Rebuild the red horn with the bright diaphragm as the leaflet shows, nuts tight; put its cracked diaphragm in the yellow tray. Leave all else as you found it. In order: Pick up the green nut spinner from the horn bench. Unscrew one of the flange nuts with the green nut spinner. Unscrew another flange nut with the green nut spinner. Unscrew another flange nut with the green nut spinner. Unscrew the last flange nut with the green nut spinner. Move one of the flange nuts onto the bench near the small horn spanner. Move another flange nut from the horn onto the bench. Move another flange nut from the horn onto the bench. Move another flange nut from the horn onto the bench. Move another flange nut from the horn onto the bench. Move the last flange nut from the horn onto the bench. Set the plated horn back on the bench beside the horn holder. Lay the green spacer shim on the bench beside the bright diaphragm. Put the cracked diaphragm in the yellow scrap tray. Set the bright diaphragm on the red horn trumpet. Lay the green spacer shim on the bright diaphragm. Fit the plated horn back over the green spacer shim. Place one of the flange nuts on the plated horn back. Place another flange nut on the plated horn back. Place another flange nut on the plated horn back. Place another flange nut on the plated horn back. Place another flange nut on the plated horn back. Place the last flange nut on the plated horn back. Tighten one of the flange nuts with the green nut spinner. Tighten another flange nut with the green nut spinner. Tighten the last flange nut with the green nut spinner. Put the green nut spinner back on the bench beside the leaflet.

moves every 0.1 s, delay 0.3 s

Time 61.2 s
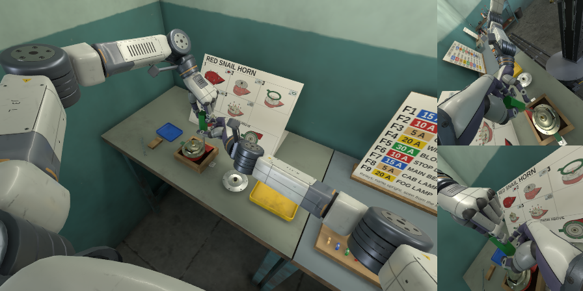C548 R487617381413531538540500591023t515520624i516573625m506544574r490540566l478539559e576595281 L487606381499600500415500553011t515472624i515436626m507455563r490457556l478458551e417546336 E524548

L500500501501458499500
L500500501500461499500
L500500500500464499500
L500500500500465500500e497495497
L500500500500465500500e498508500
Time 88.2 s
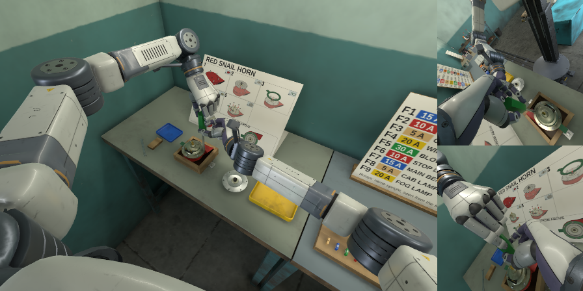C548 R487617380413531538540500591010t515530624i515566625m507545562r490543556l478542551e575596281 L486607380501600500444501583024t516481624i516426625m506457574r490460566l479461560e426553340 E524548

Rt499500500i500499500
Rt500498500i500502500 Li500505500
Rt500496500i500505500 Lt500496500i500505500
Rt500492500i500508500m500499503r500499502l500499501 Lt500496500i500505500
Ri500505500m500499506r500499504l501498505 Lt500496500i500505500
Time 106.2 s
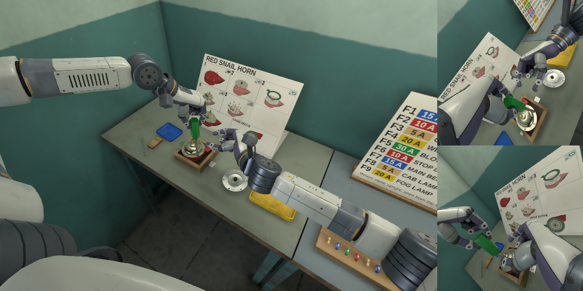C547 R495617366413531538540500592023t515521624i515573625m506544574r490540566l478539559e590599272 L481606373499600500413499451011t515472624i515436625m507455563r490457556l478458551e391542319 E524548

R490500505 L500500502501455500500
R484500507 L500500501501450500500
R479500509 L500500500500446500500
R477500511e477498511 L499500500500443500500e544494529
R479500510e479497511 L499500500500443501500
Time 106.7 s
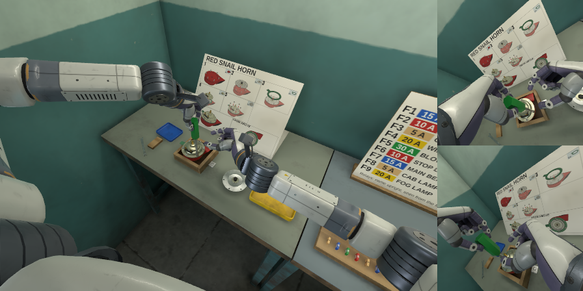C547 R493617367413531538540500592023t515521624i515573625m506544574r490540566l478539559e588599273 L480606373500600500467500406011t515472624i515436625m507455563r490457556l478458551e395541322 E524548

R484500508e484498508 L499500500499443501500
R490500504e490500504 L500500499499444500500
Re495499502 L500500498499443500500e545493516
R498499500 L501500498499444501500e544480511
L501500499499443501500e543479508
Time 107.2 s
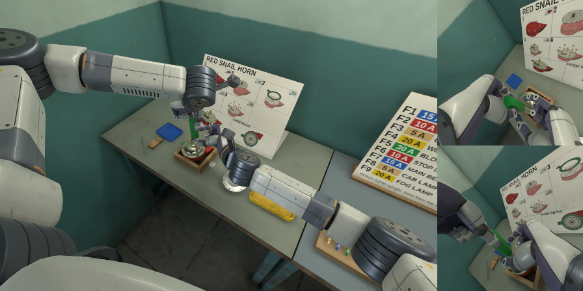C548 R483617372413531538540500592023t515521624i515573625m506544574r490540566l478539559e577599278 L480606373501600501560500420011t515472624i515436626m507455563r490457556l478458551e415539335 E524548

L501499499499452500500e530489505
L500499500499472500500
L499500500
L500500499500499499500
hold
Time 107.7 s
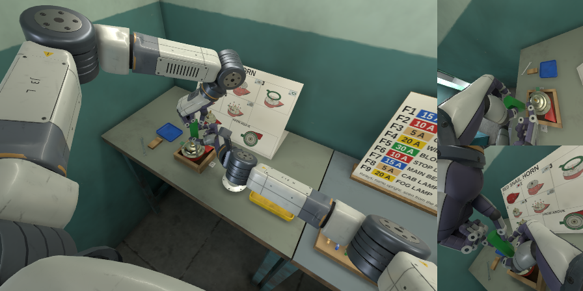C548 R481617372413531538540500592023t515521624i515573625m506544574r490540566l478539559e576599279 L480607372500600500600500503011t515472624i515436626m507455563r490457556l478458551e435534341 E524548

hold
hold
hold
Rt501505500i500495500 Lt502489497i502511497
Lt500498500i500502500
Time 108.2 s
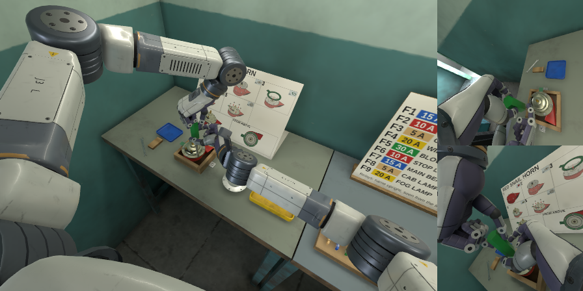C547 R481617372413531538540500592023t515521624i515573625m506544574r490540566l478539559e576599279 L480607372500600500599500511011t515472624i515436626m507455563r490457556l478458551e436534341 E524548

Rt500505500i500495500 Lt500502500i500498500
Rt500504500i500495500 Lt500504500i500496500
R500501500t500499500i500495500 Lt500507500i500491500m500500502r500501501l500501501
Ri500495500 Lt500508500i500491500m500501506r500501502l500502504
Ri500494500 Lt500504500i500495500m500502507r500502506l500501503
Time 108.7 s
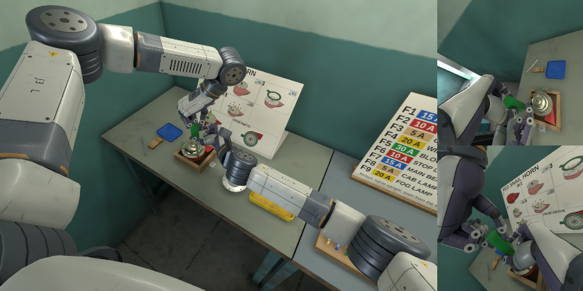C547 R482617372413531538540500592016t515525624i515569625m507544574r490540566l478539559e576599279 L480607372500600500599500511013t515473624i515435626m507455563r490457556l478458551e436534341 E524548

Ri500494500 Lm499501507r500501504l501502503
Rt500503499i500498499 Lm499500505r500501506l501501504
Rt501509498i501495498m500500499r500500499l501500499 Lm500499504r500501505l501501504
Rt501514497i502491496m500500497r500500497l501500497 Lm500500502l500499503
Rt501514497i502488496 Ll500500502
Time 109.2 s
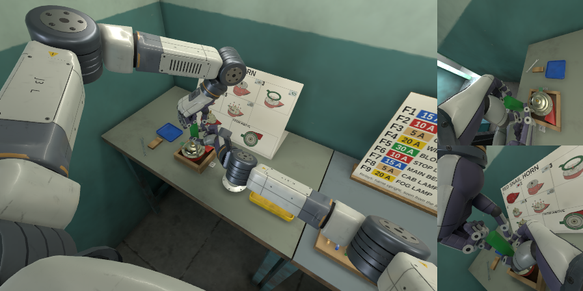C548 R482617372413531538540500592015t515523625i515562626m507544574r490540566l478539559e576599278 L480607372500600500599500511024t515481624i515426626m507457570r490459560l478460555e436534341 E524548

Rm500500497r500500497l501500497 Lm500500501r500500501
Rm500500497r500500497l501500498
Rm500500497r500500497l500500498 L500500500500503500500
Rm500500497r500500497l500500498 L500500500500512500500
L500500500500525500500
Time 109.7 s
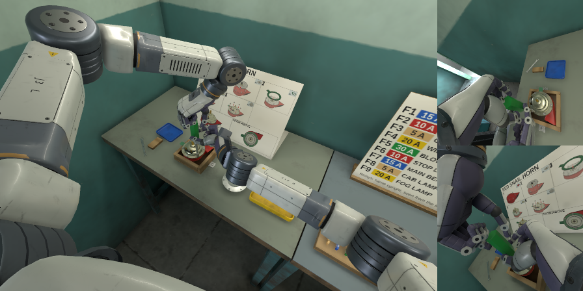C548 R481617372413531538540500592012t515526624i516562625m507544571r490540563l479539556e576599278 L480607372500600500599500511024t515481624i515426626m506457574r490460566l478461559e436534341 E524548

Rm500500497r500501497l500501498 L500500500500540500500e483489494
R501499499 L500500500500550500500
Rm500500497l500501498 L500499500500554500500
Rm500500497r499501498 L501500500500554500500e464495487
R499500500 L501500500500555500500
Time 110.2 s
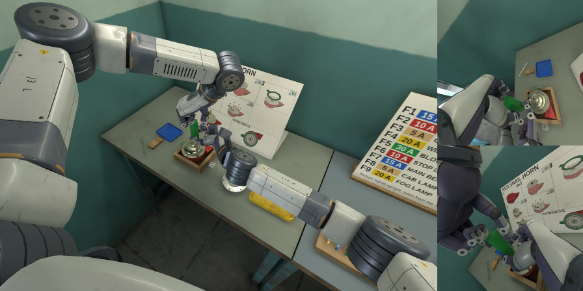C548 R481617372413531538540500592012t515526624i516562625m507544567r490540559l479540553e576599278 L480607372500600500598500478024t515481624i515426626m506457574r490460566l478461560e432532340 E524548

L501500500500555500500e450511480
Rm500501499r500502499l500501499 L500500500500555500500
L500501500500554500500
L500500500500554499500e459511473
L500500500500551499500
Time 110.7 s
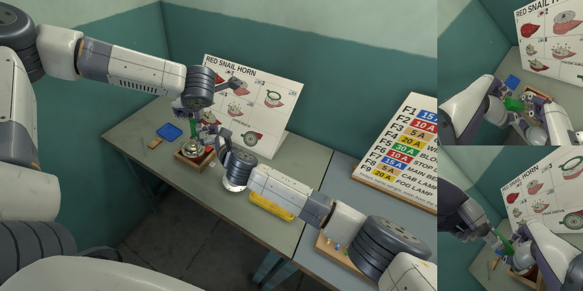C548 R482617372413531538540500592012t515526624i516562625m507544563r490541556l478541551e576599278 L481606373500600499536500407024t515481624i515426626m506457574r490460566l478461560e412531332 E524548

L500500500500544499500
L500501500500540499500
L500500501499537499500
L500500501500535500500
L500500501500534500500
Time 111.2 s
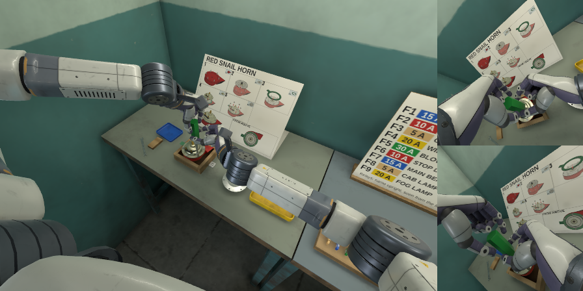C547 R482617372413531538540500592013t515526624i516562625m507545562r490543556l478542551e577599279 L481607372499600500449499414024t515481624i515426626m506457574r490460566l478461560e394537321 E524548

L500500500500535500500
L500500500500537499500
L500500500500540499500
L500500500500543500500
L501500499500549500500e529503523
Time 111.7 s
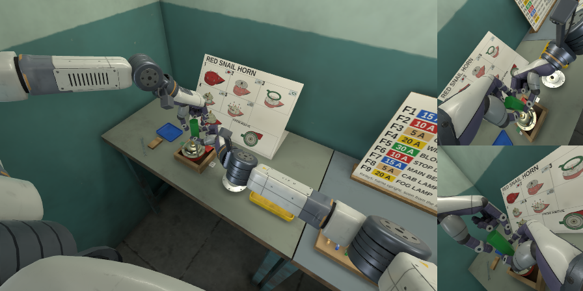C548 R482617372413531538540500592013t515526624i516562625m507545562r490543556l478542551e576599278 L481607372499600500408499460024t515481624i515426626m506457574r490460566l478461560e393539320 E524548

L501500499500553500500
L501499500500555500500
L500500500500556500500e546502526
R500500500 L500500499500556500500
L500500499500556501500
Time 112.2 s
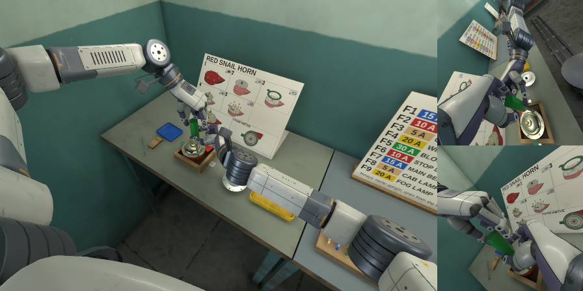C548 R482616372413531538540500592013t515526624i516562625m507545562r490543556l478542551e577599279 L481606372500600500408500539024t515481624i515426626m506457574r490460566l478461560e404542329 E524548

L499500500500555501500e544499515
L499500501500555501500
L499500501501555501500e534493508
L499500500501547502500
L499499500501528502500
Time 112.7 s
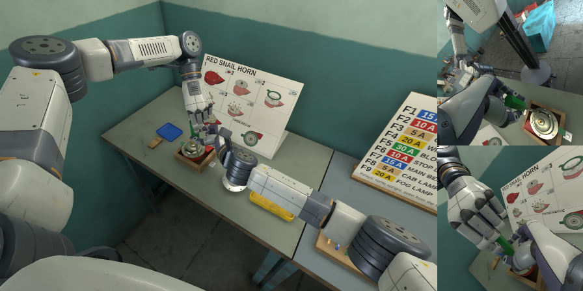C548 R482617372413531538540500592013t515526624i516562625m507545562r490543556l478542551e576599278 L481606372501600500482500598024t515481624i515426626m506457574r490460566l478461560e426543340 E524548

hold
hold
L499501501500500500500
L500500500
Rt501508498i501493498 Lt500495500i500506499
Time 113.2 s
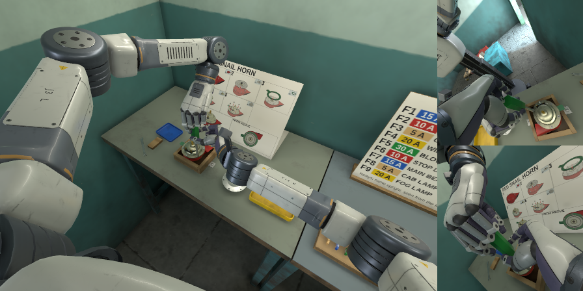C547 R482617372413531538540500592013t515526624i516562625m507545562r490543556l478542551e576599278 L481606372500600500543500590024t515481624i515426626m506457574r490460566l478461560e436542342 E524548

Rt500501500i500499500
Rt500498500i500502500 Lt500495500i500506500
Rt500496500i500503500 Lt500496500i500504500
Rt500494500i500509500m500500502r500499501l500499501 Lt500496500i500504500
Ri500509500m500499506r500499502 Lt500496500i500505500
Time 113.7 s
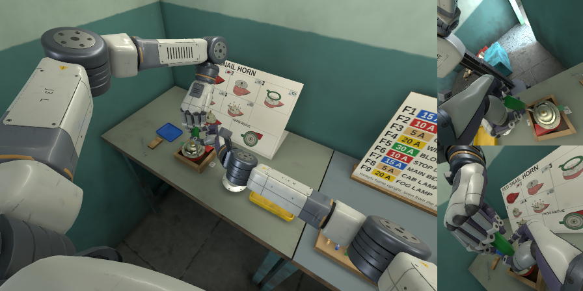C548 R482617372413531538540500592013t515525624i515563625m507545562r490543556l478542551e576599278 L481606372500600500543500590019t515477624i515430625m506457574r490460566l478461560e436542342 E524548

Rt500499500i500506500r500498506l500499504 Lt500496500
Rm499500506r500499504 Lt500497499i500503499
Rm499500506r500497504l501499506 Lt501492498i501507498m500500497r500500498l501499498
Rm500499505r500498503 Lt501488496i502512496r500500497
Rm500500502r500499503l501499504 Lt501488497m500500497l501500497
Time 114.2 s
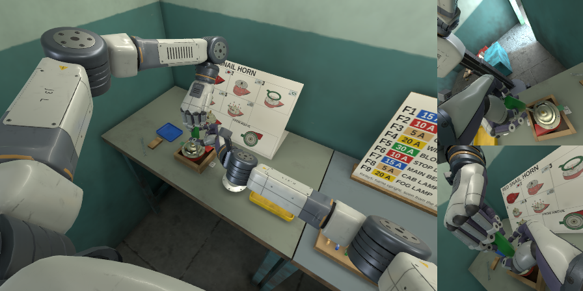C548 R482617372413531538540500592024t515520624i515572625m507544567r490542558l478541552e576599278 L481606372500600500543500590012t515473625i515435626m506457574r490460566l478461560e436542342 E524548

Rm500500502 Lt501487497i502513496m500500497r500500497l501500497
Rr500500502 L500500500m500500497r500500497
Rr500501502 Lm500500497r500500497l500500498
L500500500500496500500m500500497r500500497l500500498
L500500500500487500500
